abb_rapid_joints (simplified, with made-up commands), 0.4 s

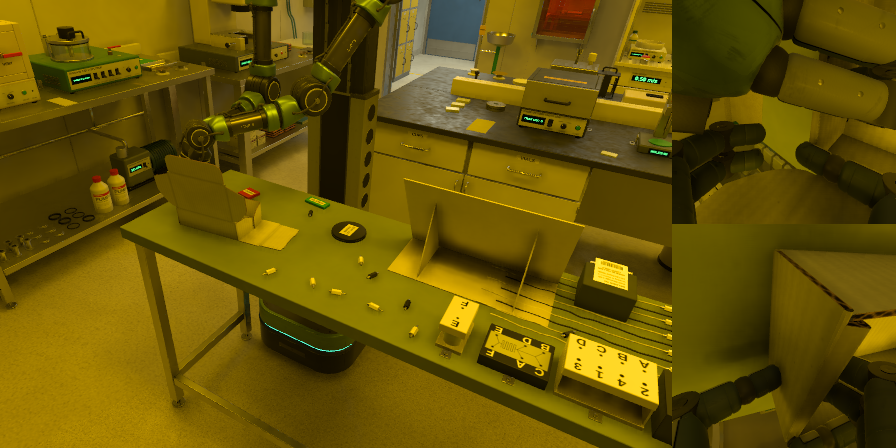R joints -3 -5 90 -22 -59 -86, 518 -186 877, 34 38 -86, -31 91 28, 4, tips 0 -9 126, 12 12 130, -12 10 130. L joints -37 29 53 -4 -76 -45, 555 -203 931, 17 -65 -74, -2 75 -66, 23, tips 0 18 126, 12 -23 130, -12 -23 130. Torso joints 794. Base. Camera 1391 813 1608, -75 -41 -52, -50 87 4
T_ROB_R: MoveAbsJ [-2.5,-5.1,89.8,-21.7,-58.8,-86.3], v10, fine, tool0;
T_ROB_R: g_MoveTo 3.7;
T_ROB_R: Set_thumb [0.0,-9.3,126.3];
T_ROB_R: Set_index [11.5,12.5,130.0];
T_ROB_R: Set_middle [-11.5,10.4,130.3];
T_ROB_L: MoveAbsJ [-37.2,29.2,53.0,-3.7,-76.4,-44.6], v10, fine, tool0;
T_ROB_L: g_MoveTo 23.2;
T_ROB_L: Set_thumb [0.0,17.5,126.3];
T_ROB_L: Set_index [11.5,-22.6,130.4];
T_ROB_L: Set_middle [-11.5,-23.0,130.5];
Set_torso [793.6];
Set_base [0.0,0.0,0.0];

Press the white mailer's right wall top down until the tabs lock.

T_ROB_R: MoveAbsJ [-2.2,-4.9,89.5,-21.2,-58.8,-86.8], v10, fine, tool0;
T_ROB_R: g_MoveTo 0.0;
T_ROB_R: Set_thumb [0.0,-2.8,123.7];
T_ROB_R: Set_index [11.5,7.5,127.0];
T_ROB_R: Set_middle [-11.5,-1.0,123.4];
T_ROB_L: MoveAbsJ [-37.1,29.2,50.6,-2.9,-74.3,-44.8], v30, fine, tool0;
T_ROB_L: g_MoveTo 53.7;
T_ROB_L: Set_thumb [0.0,48.4,135.5];
T_ROB_L: Set_index [11.5,-22.6,130.7];
T_ROB_L: Set_middle [-11.5,-23.1,131.0];
Set_torso [792.5];
Set_base [0.0,-0.1,0.0];
